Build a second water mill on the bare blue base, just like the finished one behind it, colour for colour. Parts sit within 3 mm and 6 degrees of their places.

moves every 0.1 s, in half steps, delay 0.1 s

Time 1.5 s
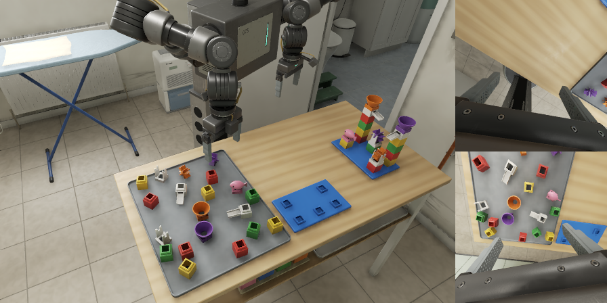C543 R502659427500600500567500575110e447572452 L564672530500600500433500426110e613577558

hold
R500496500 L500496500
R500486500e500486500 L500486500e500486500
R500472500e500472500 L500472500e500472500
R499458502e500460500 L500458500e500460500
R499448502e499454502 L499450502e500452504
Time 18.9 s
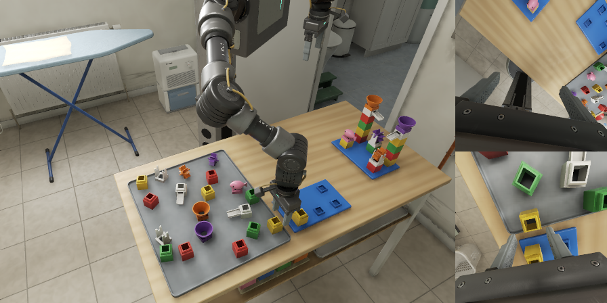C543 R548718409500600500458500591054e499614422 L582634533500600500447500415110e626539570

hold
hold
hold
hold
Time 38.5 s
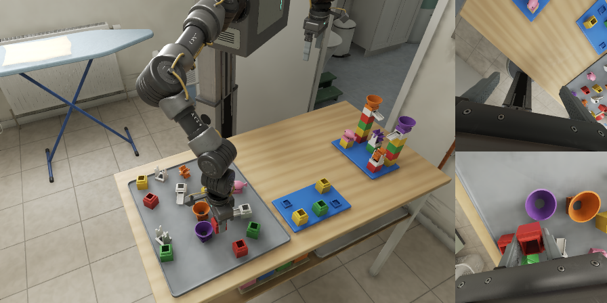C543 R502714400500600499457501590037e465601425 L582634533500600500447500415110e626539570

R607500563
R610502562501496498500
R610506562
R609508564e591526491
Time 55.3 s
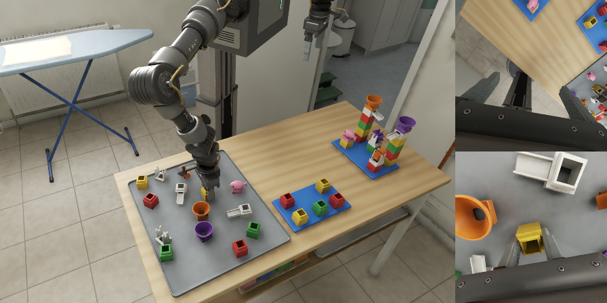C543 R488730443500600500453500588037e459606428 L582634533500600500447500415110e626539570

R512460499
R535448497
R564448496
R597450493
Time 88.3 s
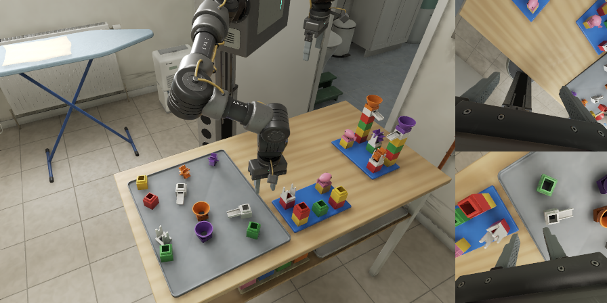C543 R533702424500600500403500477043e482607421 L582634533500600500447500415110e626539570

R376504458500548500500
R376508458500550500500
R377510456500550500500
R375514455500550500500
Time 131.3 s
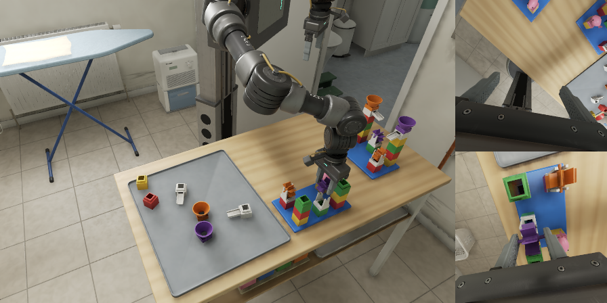C543 R585700426500600500453500588045e529606426 L583635533500600500447500415110e626539570

hold
hold
R497500501
hold
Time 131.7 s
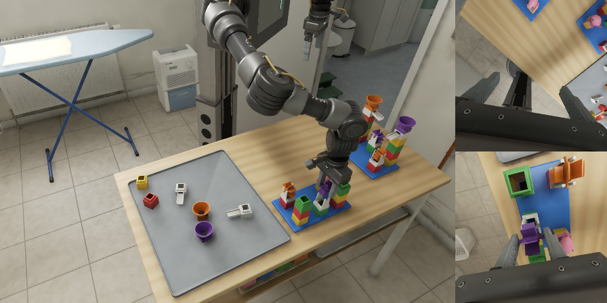C543 R587702425500600500453500588045e532608427 L582634533500600500447500415110e626539570

R500508500500502500500
R498522499500504500500
R497534501500504500500
R497540501
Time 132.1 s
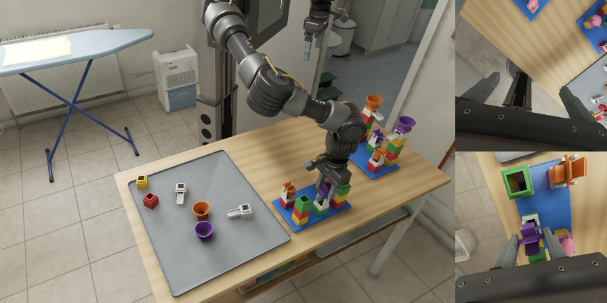C543 R586705425500600500455500589045e532609427 L583634534500600500447500415110e626539570

R500538500
R502532501
R500524500
R500518500
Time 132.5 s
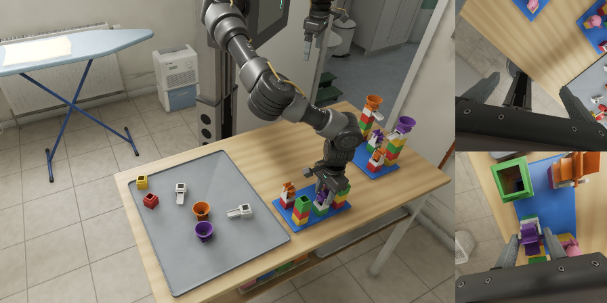C543 R586712425500600500455500589045e533613429 L583634533500600500447500415110e626539570

R499512502
R499506502
hold
hold
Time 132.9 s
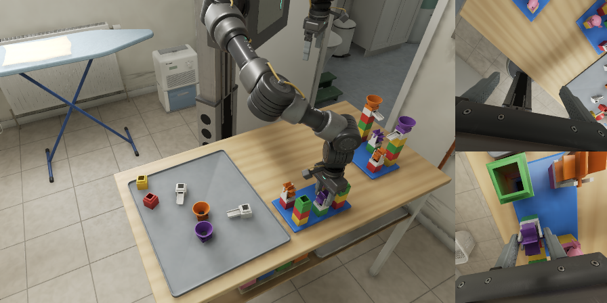C543 R586713425500600500455500589045e534615429 L582634534500600500447500415110e626539570

R500502500
R499500502502500501513
hold
R499500502500500500500
R500500500
R500496500
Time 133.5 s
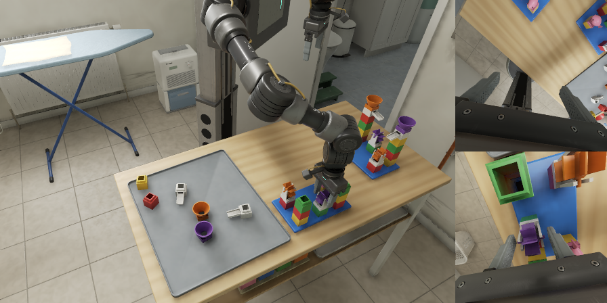C543 R586713425500600500455500589058e534615429 L583634533500600500447500415110e626539570

R500480500
R498460499
R491442500
R477436502e471458477
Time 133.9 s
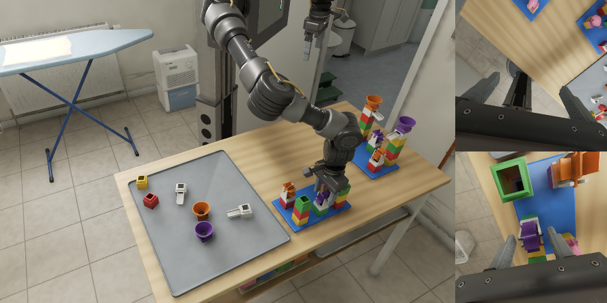C543 R586710425500600500455500589058e533613428 L583634533500600500447500415110e626539570

R449442504500496500500
R420458504500494500496
R395474505502492501500
R379484506502490501500
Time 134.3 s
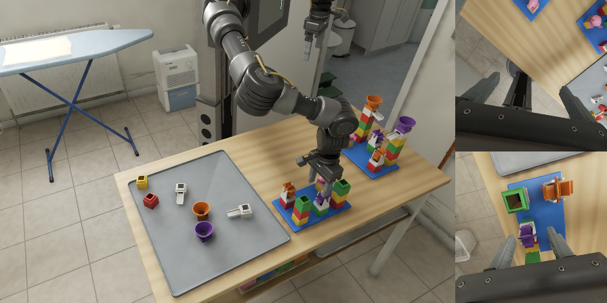C543 R577699426500600500453500588058e522606423 L583634534500600500447500415110e626539570

R370496506502486501500
R372506507500486500500
R373514510500486500500
R373518510500484500500
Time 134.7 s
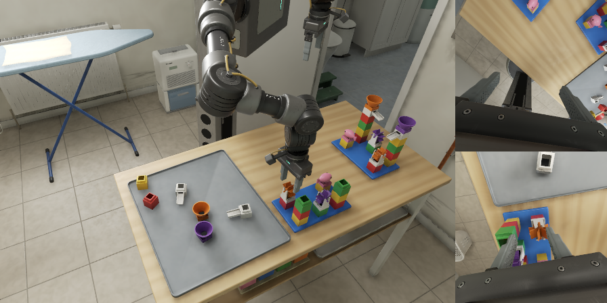C543 R553698427500600500446500584054e499603419 L582634533500600500447500415110e626539570

R374518508502482501500
R373518505502482501500
R372518507500482500500
R372516507500482500500
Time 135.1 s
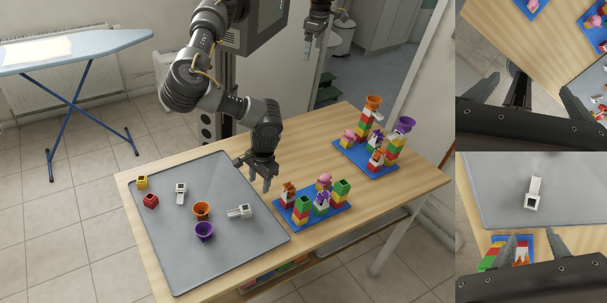C543 R528701428500600500437500577054e476601422 L583634533500600500447500415110e626539570

R373516510500482500500
R374516508500484500500
R375518506500484500500
R375518506500484500500
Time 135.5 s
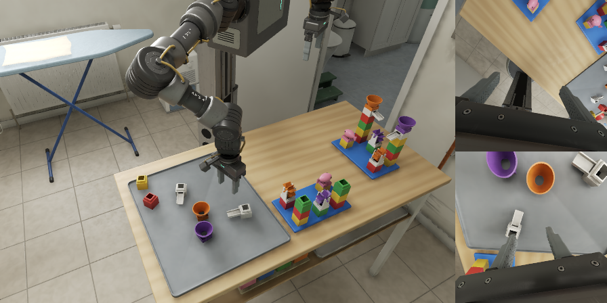C543 R503705430500600500428500569054e456596428 L582634533500600500447500415110e626539570

R372520507500482500500e432464540 Le498500499
R374522508500482500500e439468539
R376524509500484500500
R374524508500486500500
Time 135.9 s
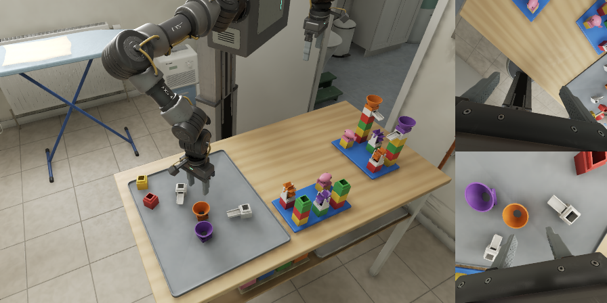C543 R478709431500600500420500560054e442588436 L582634533500600500447500415110e626539570

R375524506500486500500
R377526507500488500500
R386526505500490500500
R400526505500492500500e518508486
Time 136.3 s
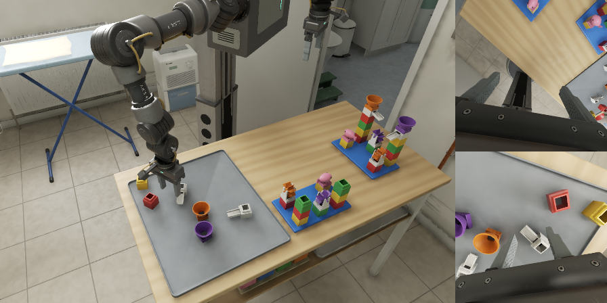C543 R453714433500600500415500552054e437584440 L582634534500600500447500415110e626539570

R425526504500494500500e526512479
R451522505e525520481
R479514501e514514489
hold
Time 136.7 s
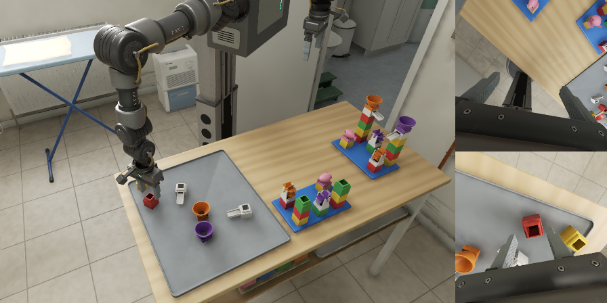C543 R437719433500600501413500549054e441586437 L582634533500600500447500415110e626539570

hold
hold
hold
R503514499499498502500
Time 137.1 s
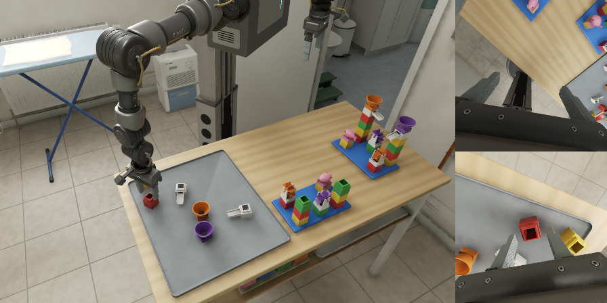C543 R436720434500600501413500549054e441587437 L582634534500600500447500415110e626539570

R503530499
R502538501500498500500
R500534500
R500530500
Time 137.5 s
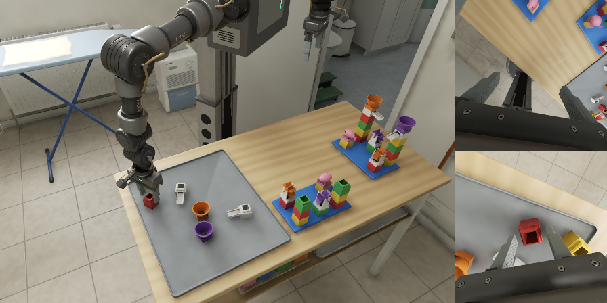C543 R437724433500600500412499548054e444592435 L582634533500600500447500415110e626539570

R501526503
R501516503
hold
hold
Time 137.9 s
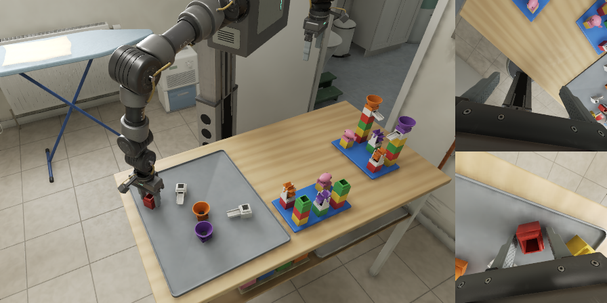C543 R437730434500600501412500548054e447598433 L582634533500600500447500415110e626539570

R500500500498500499475
hold
R500500500500500500500
hold
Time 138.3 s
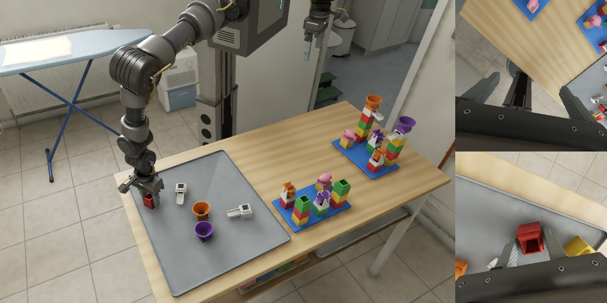C543 R437730434500600500412500548038e448598433 L582634533500600500447500415110e626539570

R500500500
hold
hold
R504482502
R513462502
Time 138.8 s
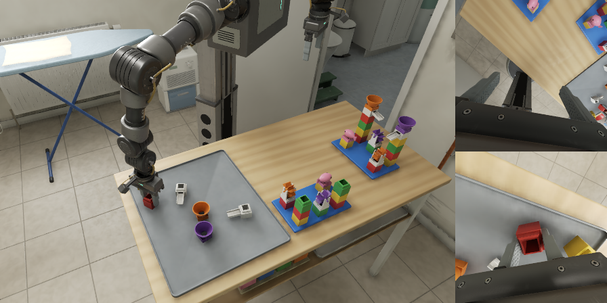C543 R437730434500600500412500548037e448598433 L582634533500600500447500415110e626539570

R535450501500502500500e476444513 Le502500501
R563450499500504500500e480448513
R593454501500506500500e489458510
R615458500500508500500
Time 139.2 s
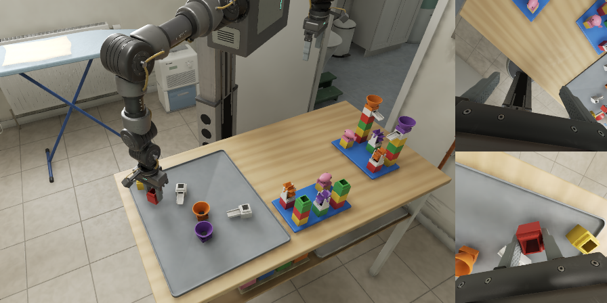C543 R441723434500600500413500549037e443589435 L582634533500600500447500415110e626539570

R626462501500510500500
R629464500500512500500
R629464500500514500500
R631466501500514500500
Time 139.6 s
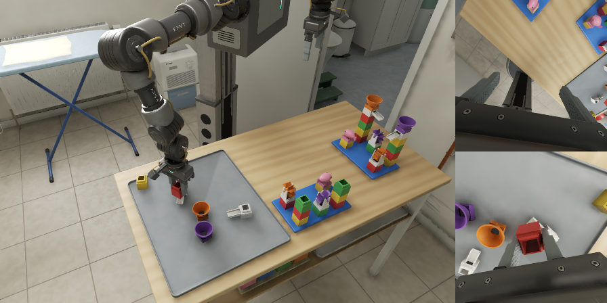C543 R467714434500600500416500555037e443586435 L583634533500600500447500415110e626539570

R630468503500514500500
R632468502500514500500
R631470499502516501500
R631472499502516501500
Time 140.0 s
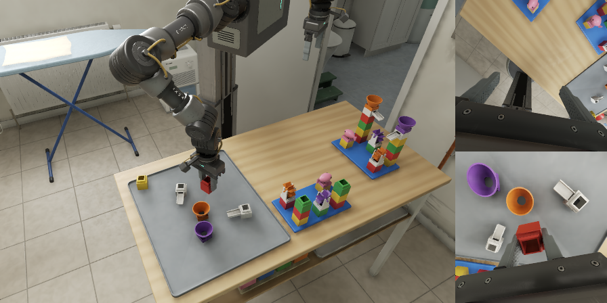C543 R493707434500600499422500563037e450592431 L582634534500600500447500415110e626539570

R632474502500516500500
R630474503500516500500e600546468
R630476503500516500500e610538471
R631476501500518500500e617528474
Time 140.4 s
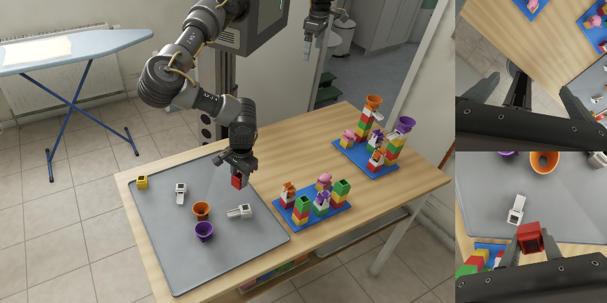C543 R519702434500600500429500571037e466603424 L582634533500600500447500415110e626539570

R634478503500518500500e625522480
R632478502500516500500e630502485
R632480502500514500500e636482490
R631484499498514499500e639472498
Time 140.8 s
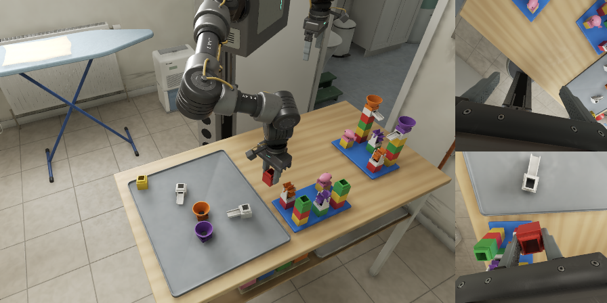C543 R545697434500600501438500579037e490606420 L582634533500600500447500415110e626539570

R631486499498514499500e633480509
R634486503500514500500e631482519
R632488502500514500500e631478528
R633488500498512499500
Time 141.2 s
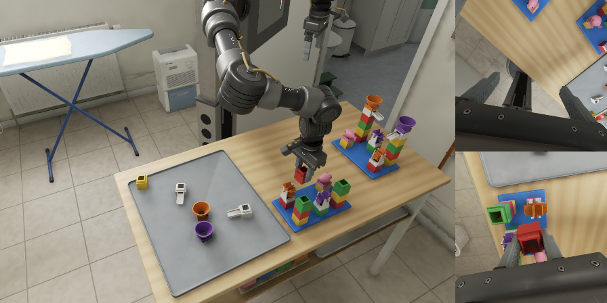C543 R571694434500600500446500584037e517602421 L583634533500600500447500415110e626539570

R626492501498510499500
R613494501498508499500
R586502502
R557506501500504500500
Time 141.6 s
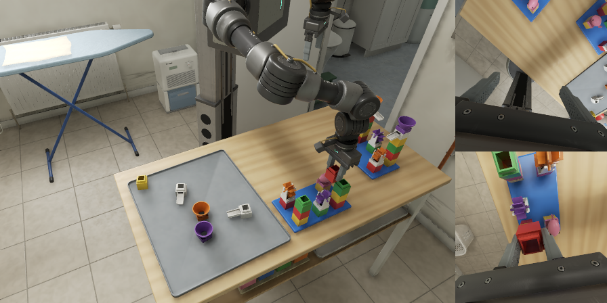C543 R596693434499600500452500588037e541600429 L583634533500600500447500415110e626539570

R527506500
hold
hold
hold
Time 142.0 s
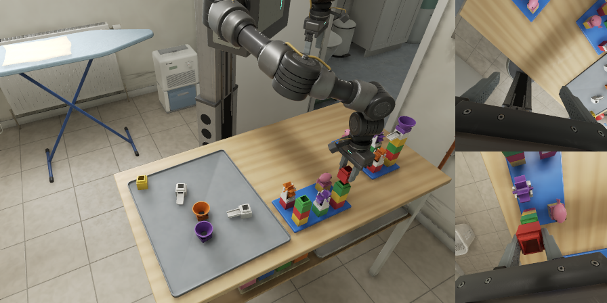C543 R603694434499600500454500589037e548601434 L583634534500600500447500415110e626539570

hold
R502514501
R500528500
R498532499499502497500
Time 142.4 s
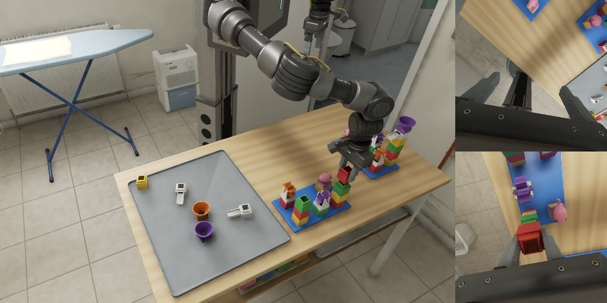C543 R603694434499600500454500589037e548602434 L582634534500600500447500415110e626539570

R499524497499502497500
R498522499
R500520500
R497522501
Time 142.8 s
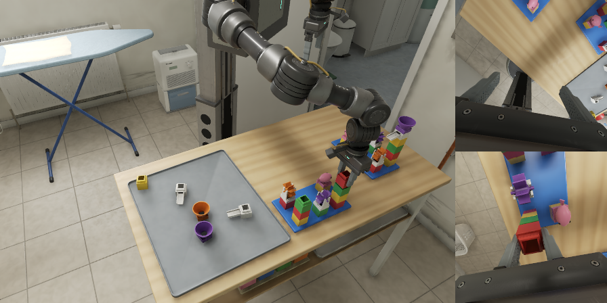C543 R603699434501600500455500589037e548605434 L582634534500600500447500415110e626539570

R498520499
R498520499
hold
hold
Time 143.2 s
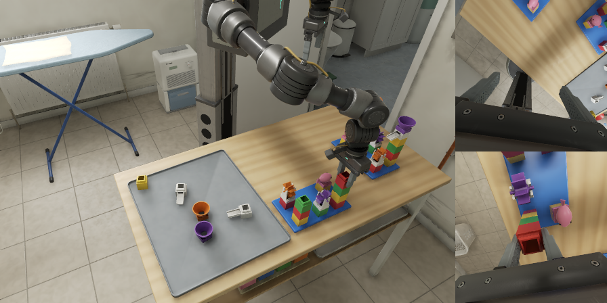C543 R603700434501600499455501589037e548606435 L582634534500600500447500415110e626539570

hold
R498508499
R498502499501500503513
R498500499
hold
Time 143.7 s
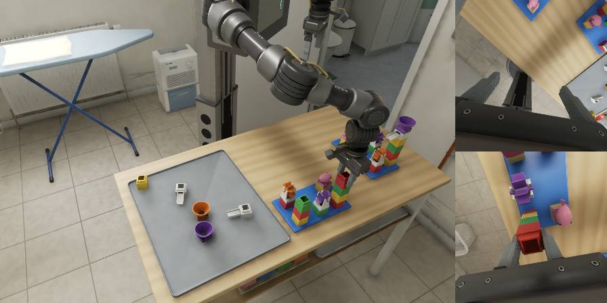C543 R603700434501600500455501589037e548606435 L582634534500600500447500415110e626539570

hold
R499494502
R499478502
R497460501
